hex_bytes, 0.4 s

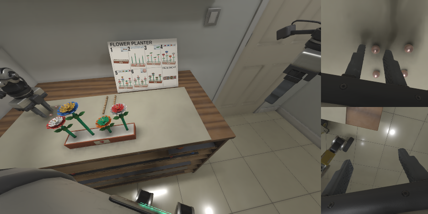R 345 204 243, 0 100 0, 82 0 57, 78. L -591 428 355, 0 100 0, 9 0 100, 32. Base. Camera 469, 0 74 68, 100 0 0

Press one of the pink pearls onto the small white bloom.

8008008008008008004977F58138B2800800800B63800800800
